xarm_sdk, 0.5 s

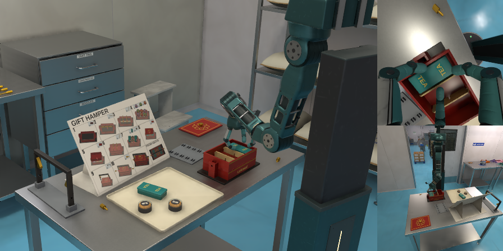R 424 -79 98, -14 -22 -97, -71 71 -6, 59, tips 0 -39 146, 29 17 141, -35 20 146. Base. Camera -916 1077 936, 77 -50 -40, -53 -84 4
arm.set_servo_cartesian([423.8, -78.9, 97.6, -176.4, -14.6, -135.9])
arm.set_gripper_position(340)
arm.move_thumb(0.0, -39.3, 145.8)
arm.move_index(29.5, 17.0, 141.2)
arm.move_middle(-34.8, 20.1, 146.0)
base.move(0.0, 0.0, 0.0)

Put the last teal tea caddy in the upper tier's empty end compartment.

arm.set_servo_cartesian([424.1, -78.9, 99.5, -176.4, -14.6, -135.9])
arm.set_gripper_position(349)
arm.move_thumb(0.0, -39.1, 145.2)
arm.move_index(34.4, 19.5, 145.1)
arm.move_middle(-33.8, 19.5, 145.6)
